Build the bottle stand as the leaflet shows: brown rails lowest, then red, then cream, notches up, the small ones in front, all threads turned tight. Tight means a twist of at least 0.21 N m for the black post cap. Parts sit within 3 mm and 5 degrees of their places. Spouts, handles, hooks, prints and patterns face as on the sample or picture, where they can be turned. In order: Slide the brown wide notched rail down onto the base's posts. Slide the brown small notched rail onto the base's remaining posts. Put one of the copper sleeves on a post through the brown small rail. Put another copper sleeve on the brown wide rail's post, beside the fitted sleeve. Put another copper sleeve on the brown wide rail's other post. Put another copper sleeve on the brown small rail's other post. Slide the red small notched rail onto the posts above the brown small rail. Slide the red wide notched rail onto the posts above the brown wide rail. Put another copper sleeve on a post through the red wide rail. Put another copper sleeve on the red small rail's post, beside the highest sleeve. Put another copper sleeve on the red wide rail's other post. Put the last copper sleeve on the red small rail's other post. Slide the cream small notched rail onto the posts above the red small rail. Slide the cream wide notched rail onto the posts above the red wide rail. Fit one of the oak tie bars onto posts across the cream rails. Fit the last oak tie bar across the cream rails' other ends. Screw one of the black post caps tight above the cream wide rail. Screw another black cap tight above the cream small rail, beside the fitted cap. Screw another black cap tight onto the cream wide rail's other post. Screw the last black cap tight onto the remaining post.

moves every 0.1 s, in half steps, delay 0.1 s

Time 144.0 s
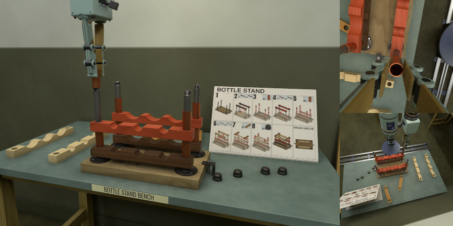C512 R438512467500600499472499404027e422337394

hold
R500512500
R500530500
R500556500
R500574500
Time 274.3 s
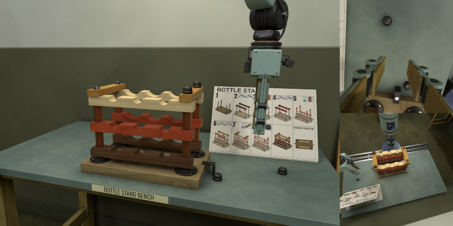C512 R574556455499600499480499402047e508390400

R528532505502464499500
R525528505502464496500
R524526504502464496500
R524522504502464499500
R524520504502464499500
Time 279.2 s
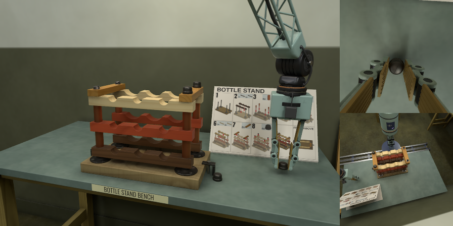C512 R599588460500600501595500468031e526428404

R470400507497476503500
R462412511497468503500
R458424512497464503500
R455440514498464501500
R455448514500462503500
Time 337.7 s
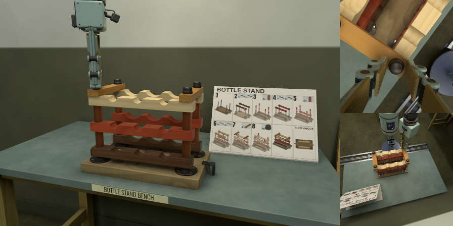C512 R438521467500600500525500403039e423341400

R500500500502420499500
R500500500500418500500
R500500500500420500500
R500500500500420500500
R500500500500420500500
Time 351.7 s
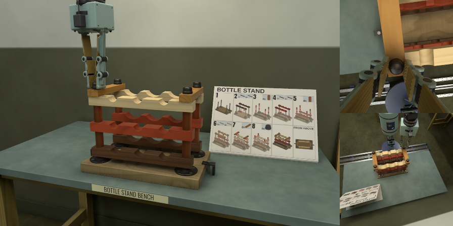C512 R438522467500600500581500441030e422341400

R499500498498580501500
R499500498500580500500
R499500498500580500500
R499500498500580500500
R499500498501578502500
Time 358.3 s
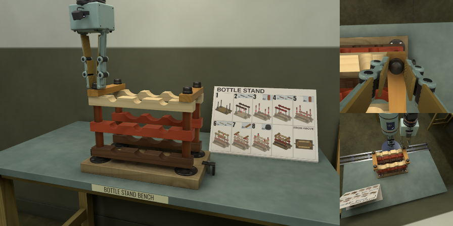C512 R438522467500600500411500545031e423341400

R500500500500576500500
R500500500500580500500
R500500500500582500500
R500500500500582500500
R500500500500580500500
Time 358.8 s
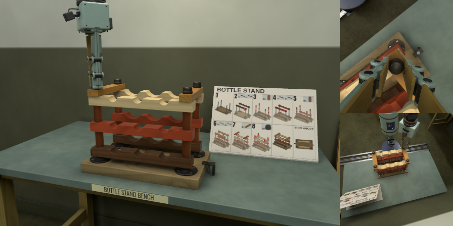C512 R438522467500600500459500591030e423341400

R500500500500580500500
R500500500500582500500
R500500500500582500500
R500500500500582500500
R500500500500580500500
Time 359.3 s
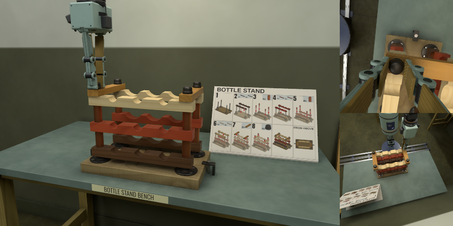C512 R438522467500600500535500594030e423341400

R500498500500580500500
R500498500500582500500
R500498500500582500500
R500498500500580500500
R500498500500582500500
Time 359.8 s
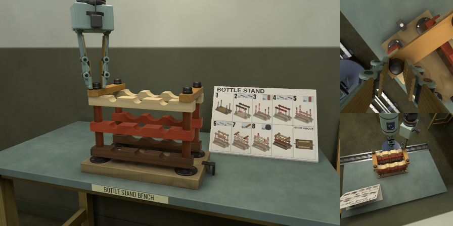C512 R438522467500600500594500535030e423341400

R500498500500582500500
R500498500500580500500
R500498500500580500500
R500498500500582500500
R500498500500582500500
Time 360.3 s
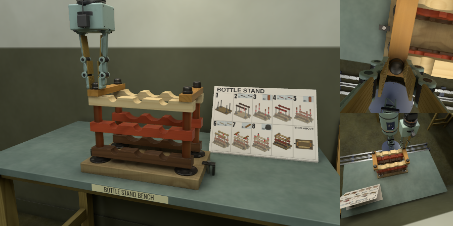C512 R438522467500600500594500467030e423341400

R500498500500582500500
R499498498500580500500
R499498498500580500500
R500498500500582500500
R500498500500582500500
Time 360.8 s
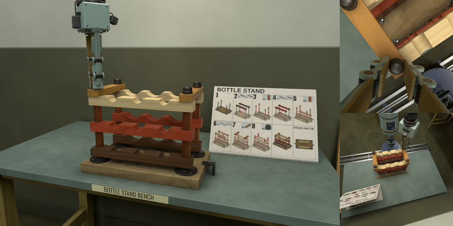C512 R438522467500600500536500407030e423341400

R500498500500580500500
R500498500500580500500
R500498500501576502500
R500498500501566502500
R500498500500556500500
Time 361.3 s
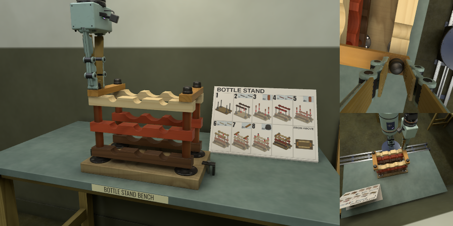C512 R438522467500600500470500405031e423341400

R500498500499544498500
R500498500500530500500
hold
R500500500500504500500
hold
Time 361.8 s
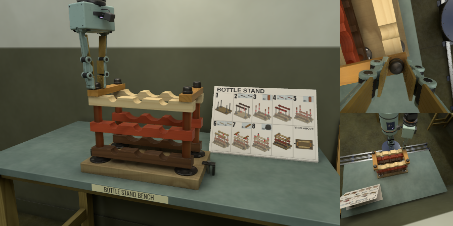C512 R438522467500600500440500420031e423341400

hold
R500500500501500502515
R500500500501500502500
hold
hold
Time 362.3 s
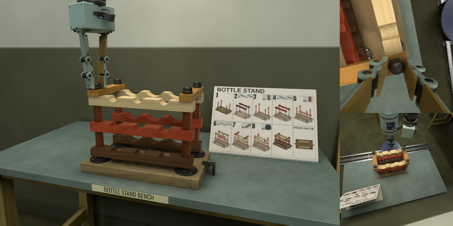C512 R438522467500600500439500421040e423341400

R499496498
R499486498
R500470497
R500446497500498500500
R498428491500494500500
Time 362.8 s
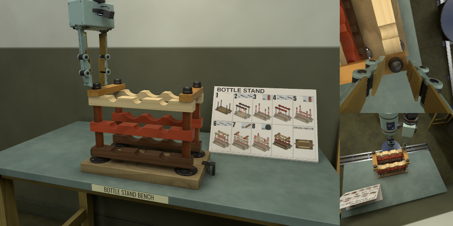C512 R438517467500600500439500421046e422338395

R493422479500488500500
R490428469498482501500
R490446466497480500500
R492464468497480500500
R494480477498486501500
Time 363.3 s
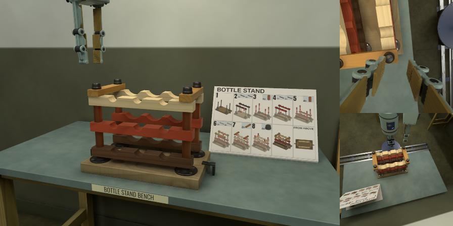C512 R436499460500600501451501413046e418328379

R497488487498492501500
R499496496
hold
hold
hold
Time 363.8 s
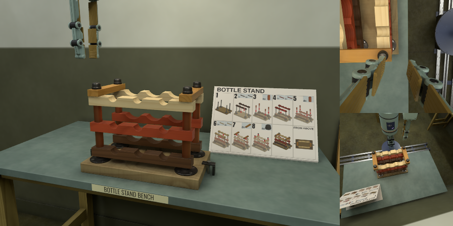C512 R435497458500600500456500410046e417327377

hold
hold
hold
hold
hold
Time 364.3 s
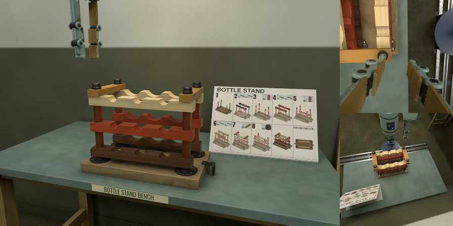C512 R435497458500600500456500410046e417328377

hold
hold
hold
hold
hold
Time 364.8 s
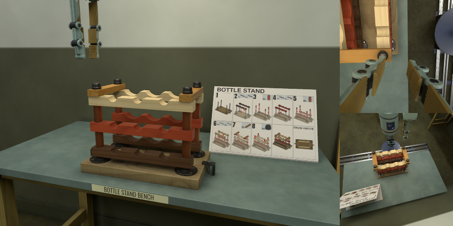C512 R435497458500600500456500410046e417328377

done
